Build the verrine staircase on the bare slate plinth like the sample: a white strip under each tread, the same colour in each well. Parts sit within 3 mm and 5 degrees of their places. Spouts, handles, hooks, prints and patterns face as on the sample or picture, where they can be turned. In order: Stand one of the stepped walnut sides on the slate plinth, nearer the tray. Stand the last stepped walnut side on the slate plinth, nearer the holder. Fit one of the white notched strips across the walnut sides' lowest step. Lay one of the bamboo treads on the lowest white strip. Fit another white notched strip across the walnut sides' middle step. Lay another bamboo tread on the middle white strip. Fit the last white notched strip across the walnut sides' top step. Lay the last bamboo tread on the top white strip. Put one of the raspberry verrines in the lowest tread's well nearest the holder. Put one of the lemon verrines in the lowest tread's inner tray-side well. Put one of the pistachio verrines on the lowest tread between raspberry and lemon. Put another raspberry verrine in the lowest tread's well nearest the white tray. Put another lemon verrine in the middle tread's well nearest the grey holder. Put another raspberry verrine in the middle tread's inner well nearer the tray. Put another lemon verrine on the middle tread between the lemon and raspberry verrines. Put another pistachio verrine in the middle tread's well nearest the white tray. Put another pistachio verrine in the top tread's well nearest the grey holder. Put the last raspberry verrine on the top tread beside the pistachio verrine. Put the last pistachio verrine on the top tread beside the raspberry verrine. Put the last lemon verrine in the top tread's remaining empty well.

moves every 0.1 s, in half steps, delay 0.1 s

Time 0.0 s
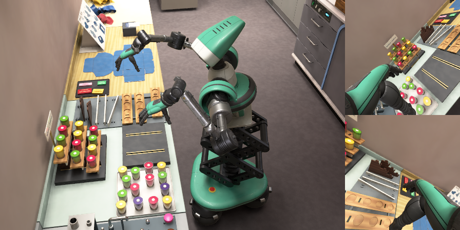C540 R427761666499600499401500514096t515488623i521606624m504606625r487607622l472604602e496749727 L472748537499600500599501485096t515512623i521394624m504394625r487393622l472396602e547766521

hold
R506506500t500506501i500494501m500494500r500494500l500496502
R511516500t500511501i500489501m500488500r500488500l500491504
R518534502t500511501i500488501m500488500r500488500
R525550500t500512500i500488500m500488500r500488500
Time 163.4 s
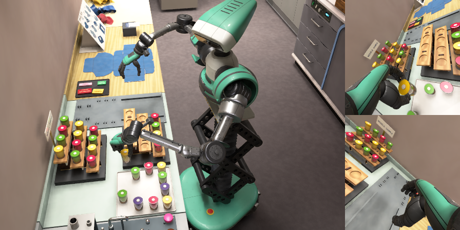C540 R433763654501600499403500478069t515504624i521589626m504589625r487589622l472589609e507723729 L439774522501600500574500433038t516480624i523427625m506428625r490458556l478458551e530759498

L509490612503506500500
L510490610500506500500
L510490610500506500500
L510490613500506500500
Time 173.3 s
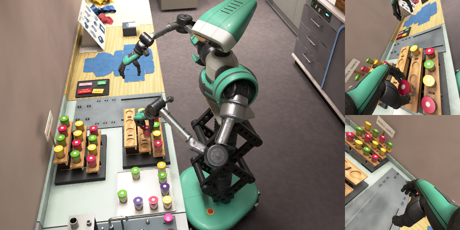C540 R433763654501600499403500478069t515504624i521589626m504589625r487589622l472589609e507723729 L456781566502600500568499427038t515480624i524428626m506427626r490458556l478459551e531768504

L480524537501512501500
L490516515
L497506506
L500502500
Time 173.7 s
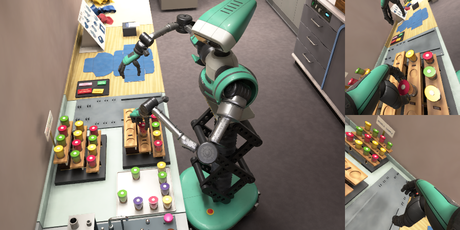C540 R433763654501600499403500478069t515504624i521589626m504589625r487589622l472589609e507723729 L452786573501600501562500422038t515480624i524428626m506427626r490458556l478459551e528769507

hold
hold
hold
L503502500
L503506500501500501500
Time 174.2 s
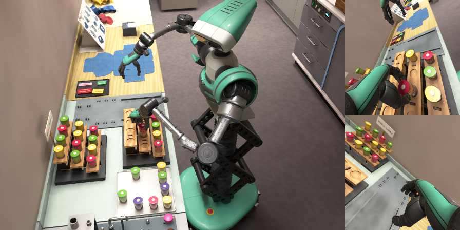C540 R433763654501600499403500478069t515504624i521589626m504589625r487589622l472589609e507723729 L452786573501600501562500422038t515480624i524428626m506427626r490458556l478459551e528770507

L501508499
L500508500501500501500
L500508500
L500508500
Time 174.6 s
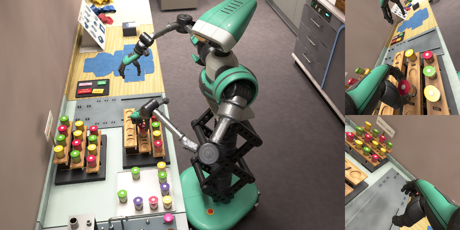C540 R433763654501600499403500478069t515504624i521589626m504589625r487589622l472589609e507723729 L452788573500600502562501422038t515480624i524428626m506427626r490458556l478459551e529770507

L500508500t502488498m500507498r500499499
L500508500
hold
L501502499
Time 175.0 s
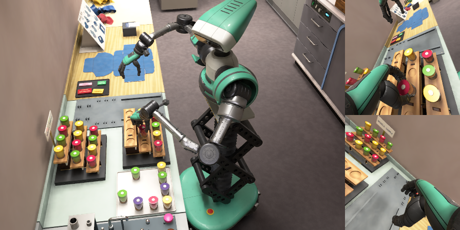C540 R433763654501600499403500478069t515504624i521589626m504589625r487589622l472589609e507723729 L452790573500600502562501422038t516480624i524428626m506428626r490457556l478459551e530771507

hold
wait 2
L500498500t500494499i499503499m500503499
Lt500501500i500501500m500501500
Li500499500m500499500
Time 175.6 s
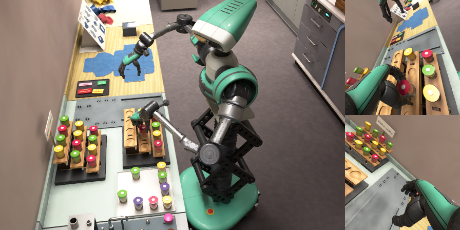C540 R433763654501600499403500478069t515504624i521589626m504589625r487589622l472589609e507723729 L453790573500600502562501422038t516481624i524428625m506427626r490457556l478459551e530771507

L500496500t500501500i500498500m500498500
L500482500t500501500i500497500m500497500
L500468500t500502500i500497500m500497500
L501472499t500506500i500494500m500495500r500502504l500500502
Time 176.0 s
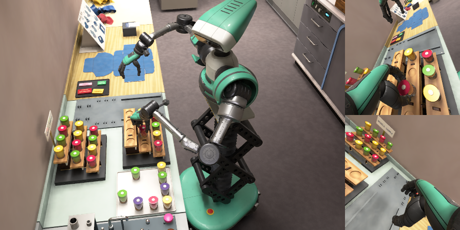C540 R433763654501600499403500478069t515504624i521589626m504589625r487589622l472589609e507723729 L452788573500600502562501422043t516483625i524425626m506425626r490457556l478459551e529770507

L504482496t500504500l500501503
L510486482499496501500t499502500r500502507l501502506
L522484465499494501500t499499500i500499500
L535486444500490500500l500500503
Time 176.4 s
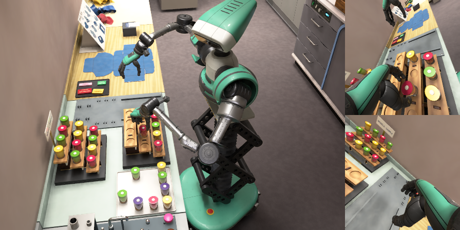C540 R433763654501600499403500478069t515504624i521589626m504589625r487589622l472589609e507723729 L454783570499600501564502423052t515487625i524420626m506420626r490459561l479460556e531768504

L545488426501486499500r500500502l500500502
L550496417499486499500r500500502l500500502
L552504416499486499500r500500502e590474457
L549514418499484499500r500500502
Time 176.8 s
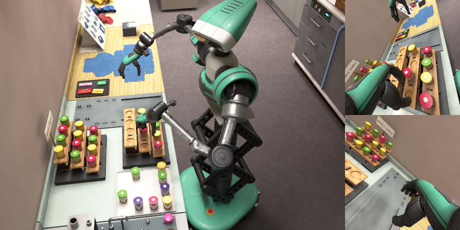C540 R433763654501600499403500478069t515504624i521589626m504589625r487589622l472589609e507723729 L462781556499600501570501428051t515486625i524420626m506420626r490459564l478461558e543765496

L548524423499484499500
L543534430499488499500
L536540440500490500500
L526546455500492500500
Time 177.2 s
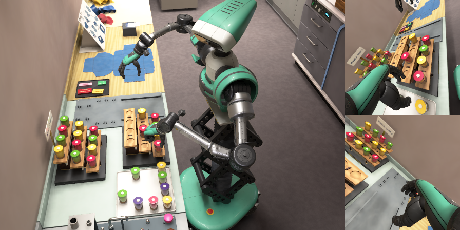C540 R433763654501600499403500478069t515504624i521589626m504589625r487589622l472589609e507723729 L472787538499600500578501437051t515486625i524420626m506420626r490460566l479461559e567754487

L519548471499494499500e537490500
L509542483
L503532492500498500500
L501520499
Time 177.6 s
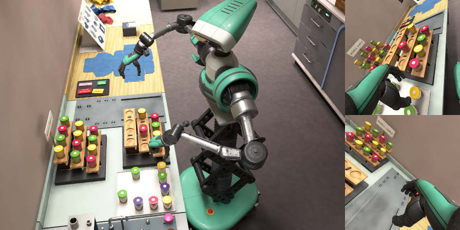C540 R433763654501600499402500478069t515504624i521589626m504589625r487589622l472589609e507723729 L475796532499600500580500440051t515486625i524420626m506420626r490460566l479461559e572753488

L501510501
L501504501
hold
L500500500
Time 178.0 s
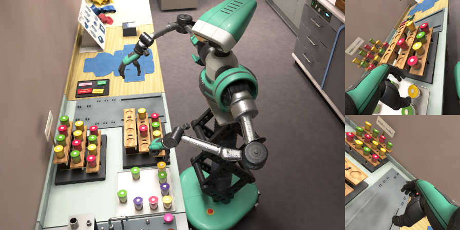C540 R433763654501600499403500478069t515504624i521589626m504589625r487589622l472589609e507723729 L475799532499600500580501440051t515486625i524420626m506420626r490460566l479461559e573754488

hold
L500502500
L501510499
L501522499501500499500
L500534500
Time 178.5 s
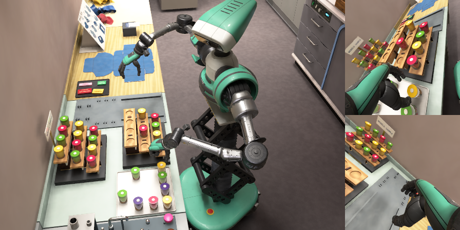C540 R433763654501600499403500478069t515504624i521589626m504589625r487589622l472589609e507723729 L476801532500600500580500440051t515486625i524420626m506420626r490460566l479461559e573754488

L500544500
L500548500
L500548500t500497500i500503500m500504500
L500534500t500495500i500505500m500506500
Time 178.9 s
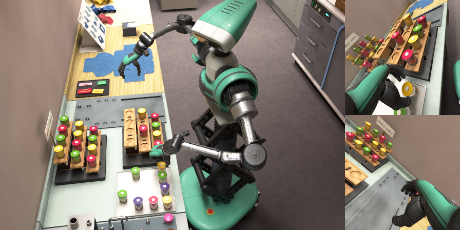C540 R433763654501600499403500478069t515504624i521589626m504589625r487589622l472589609e507723729 L476811532500600501580500440050t515486625i524421626m506421626r490459566l479461559e573758490

L501520499t500495500i500505500
L500508500t500495500i500506500m500506500
Lt500496500i500506500m500506500
Lt500501500i500506500m500501500
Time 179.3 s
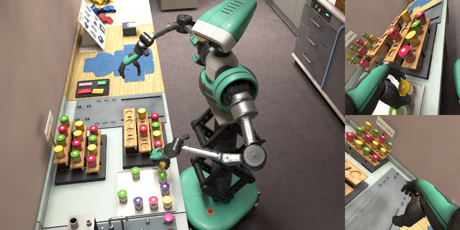C540 R433763654501600499403500478069t515504624i521589626m504589625r487589622l472589609e507723729 L476814532500600501580500440039t515482625i524427626m506427626r490460566l479461559e573759491

Lt500497500i499501500m500502499
Lt501491498i499502499m500503498r500500498l500500499
Lt501486498i499503499m500505498r500500497l501500497
L500496500i499505498m500506498
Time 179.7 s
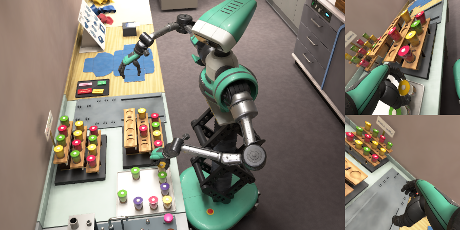C540 R433763654501600499403500478069t515504624i521589626m504589625r487589622l472589609e507723729 L476814532500600501580500440038t515481624i524427626m506428625r490459564l479461558e573759491

L500480500i499507499m500507498r500500497
L499458501t500488498r500500497l500500498
L497434506l500500498
L496416510499502499500r500500497l500500498
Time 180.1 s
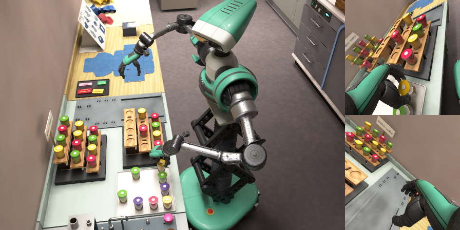C540 R433763654501600499403500478069t515504624i521589626m504589625r487589622l472589609e507723729 L475806532500600501580500440038t515480625i524428626m506428625r490460561l479460555e573756489

L491406520i500506499l500499498
L487406530500504500500r500500497l500499498
L481410541500506500500
L475418552500506500500r499499498l500499498
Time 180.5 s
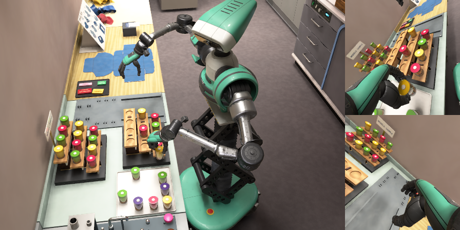C540 R433763654501600499403500478069t515504624i521589626m504589625r487589622l472589609e507723729 L473786538500600500578500438037t515480625i524428626m506428625r491460558l479459553e565755488

L470428563501508499500
L465438573501510499500
L461450580500512500500r500499499l500499499
L459462587499512501500
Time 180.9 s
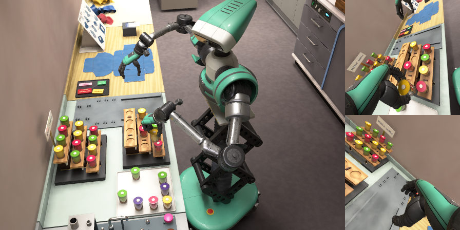C540 R433763654501600499403500478069t515504624i521589626m504589625r487589622l472589609e507723729 L466773554501600500574500432037t515480625i524428626m506428625r490459557l478458551e544761493

L457472593500512500500
L455482594501512501500r500498499
L457494593501512501500
L459506587501510501500
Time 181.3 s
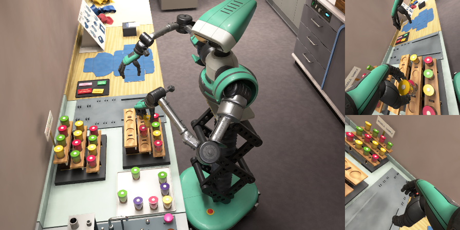C540 R433763654501600499403500478069t515504624i521589626m504589625r487589622l472589609e507723729 L457770574501600500567499426037t515480625i524428626m506428625r490457556l478458551e524764505

L465522576501510501500
L471536562501508501500
L478546544501506501500
L486552528
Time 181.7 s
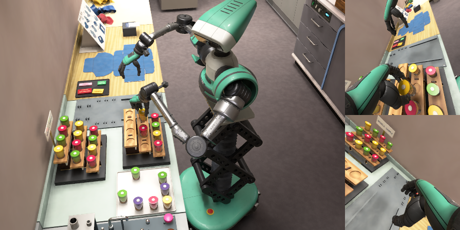C540 R433763654501600499403500478069t515504624i521589626m504589625r487589622l472589609e507723729 L451777588502600500563499422037t515480625i524428626m506428625r490457556l478458551e516766514

L493550515501502501500
L497542506
L500526500
L500514500
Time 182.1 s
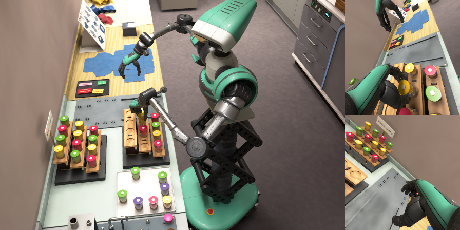C540 R433763654501600499403500478069t515504624i521589626m504589625r487589622l472589609e507723729 L450785590501600501562500421037t515480625i524428626m506428625r490457556l478458551e518769516

hold
hold
hold
L501502499
L501504499
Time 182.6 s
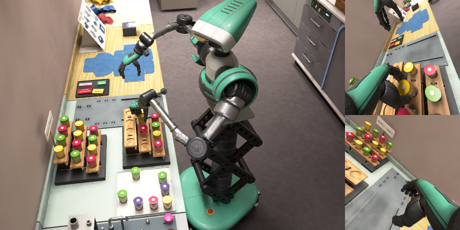C540 R433763654501600499403500478069t515504624i521589626m504589625r487589622l472589609e507723729 L450786590501600501562500422037t515480625i524428626m506428625r490457556l478458551e518769515

L501506499503500500500
L500506500
L501506501501500499500
L501506501
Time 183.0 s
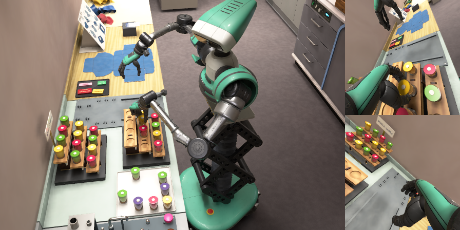C540 R433763654501600499403500478069t515504624i521589626m504589625r487589622l472589609e507723729 L450788590501600502562501422037t515480625i524428626m506428625r490457556l478458551e519770515

L500506500
L501508499
L501508499
L500506500
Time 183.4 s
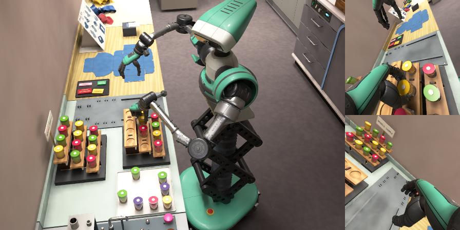C540 R433763654501600499403500478069t515504624i521589626m504589625r487589622l472589609e507723729 L450790590502600502562500422037t515480625i524428626m506428625r490457556l478458551e520771515

L500504500
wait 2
Lt501491498i499505499m500504499
L500500500t500497500i500502500m500502500
Lt500501500i500499500m500499500
L500496500t500501500i500498500
L500484500t500501500i500498500m500498500
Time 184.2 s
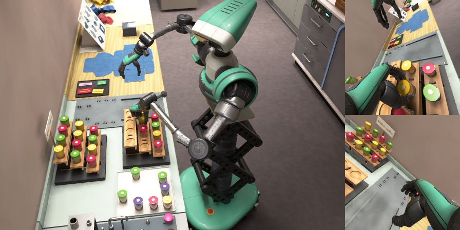C540 R433763654501600499403500478069t515504624i521589626m504589625r487589622l472589609e507723729 L450790590502600502562500422041t515482625i524427626m506427625r490457556l478458551e520771515

L500470500t500502500i500497500m500497500
L500474500t500505500i500494500m500494500r500501501l500501501
L501486496r500501502l501503503
L499490476500496500500t500502500r500502506l500501504
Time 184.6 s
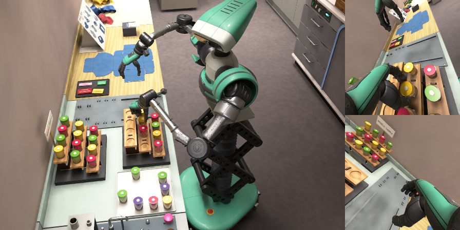C540 R433763654501600499403500478069t515504624i521589626m504589625r487589622l472589609e507723729 L450785589502600502562500421050t515486625i524421626m506421626r490457557l478459552e519769515

L498484452500494500500r500501504l501502504
L495480426500492500500i499500500r500502506l501501505
L495478407500490500500r500501505l501501504
L494480397500488500500l500500504
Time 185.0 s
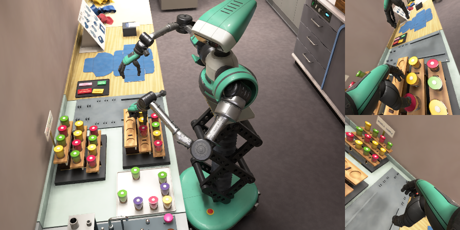C540 R433763654501600499403500478069t515504624i521589626m504589625r487589622l472589609e507723729 L449782575501600502566501425051t515486625i524420626m506420626r490460564l479461558e523767508

L495482395500488500500l500500502
L493486395499488501500r500500501
L494492397499488501500
L494502400499488499500
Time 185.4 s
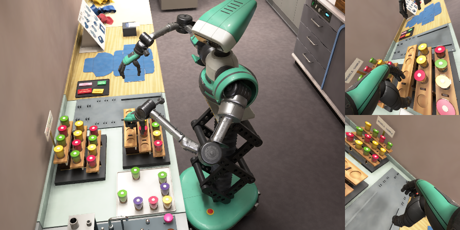C540 R433763654501600499403500478069t515504624i521589626m504589625r487589622l472589609e507723729 L447779553500600502573501432051t515486625i523420626m506420626r490460566l479461559e532763499

L494512402499488499500
L494526411500490500500
L495542421500492500500
L495556435499492501500
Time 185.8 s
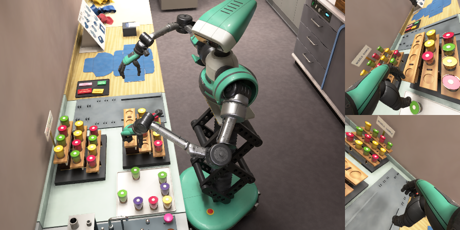C540 R433763654501600499403500478069t515504624i521589626m504589625r487589622l472589609e507723729 L446784534500600502578501437051t515486625i523420626m506420626r490460566l479461559e539761495

L496568448499494501500
L498574463499496501500
L499572476
L500560489500498500500
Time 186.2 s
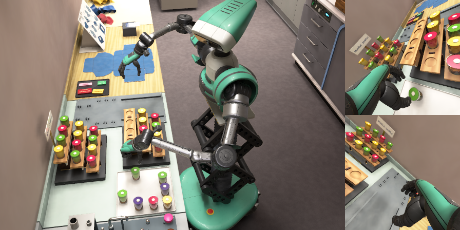C540 R433763654501600499403500478069t515504624i521589626m504589625r487589622l472589609e507723729 L445799525499600501580501440051t515486625i523420626m506420626r490460566l479461559e544764495

L500546494
L500530500
L501516501
L500506500
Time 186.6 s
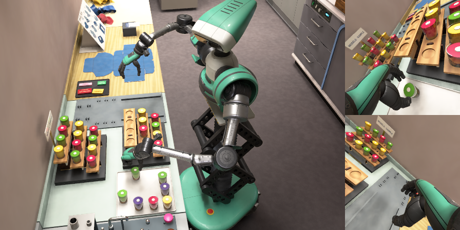C540 R433763654501600499403500478069t515504624i521589626m504589625r487589622l472589609e507723729 L445806524500600502580501440051t515486625i523420626m506420626r490460566l479461559e545766496

hold
hold
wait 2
L500508500
L500520500499500499500
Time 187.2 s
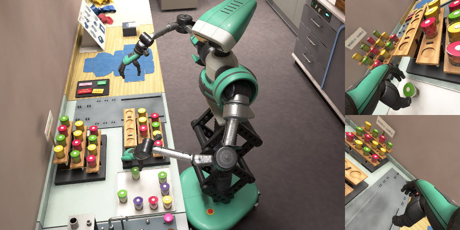C540 R433763654501600499403500478069t515504624i521589626m504589625r487589622l472589609e507723729 L445807524500600501580501440051t515486625i523420626m506420626r490460566l479461559e545766496

L501528501
L501526501t500497500i500503500m500503500
L500522500t500495500i500505500m500505500
L501516499t500495500i500505500m500505500
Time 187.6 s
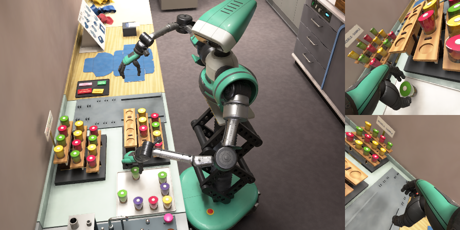C540 R433763654501600499403500478069t515504624i521589626m504589625r487589622l472589609e507723729 L445813524500600501580500440046t515484625i523423626m506423626r490460566l479461559e545768497

L501508499t500495500i500505500m500505500
L500502500t500495500i500506500m500505500
Lt500500499i500506500m500501500
Lt500498499i500501499m500501499
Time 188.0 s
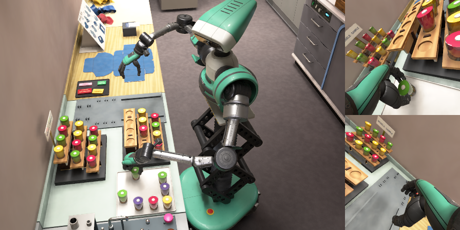C540 R433763654501600499403500478069t515504624i521589626m504589625r487589622l472589609e507723729 L445814524500600501580500440039t515482625i524428626m506427626r490460566l479461559e545768497

Lt501492499i500502499m500503499r500500499l500500499
Lt501487498i500503499m500505498r500500497l501500497
L500496500t501490499m500504499
L500478500r500500497
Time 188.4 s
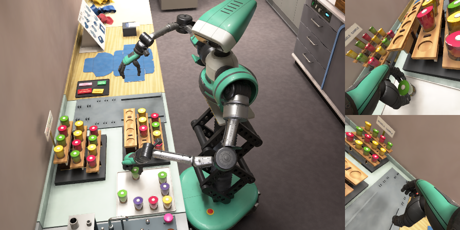C540 R433763654501600499403500478069t515504624i521589626m504589625r487589622l472589609e507723729 L445814524500600501580500440038t515480624i524428625m506427625r490460563l479461557e545768497

L501456501m500505499r500500497l501500497
L507432504499502501500
L514418509t500491499r500500497
L524410519500506500500t500489498i499505499m500506498r500500497l500500498
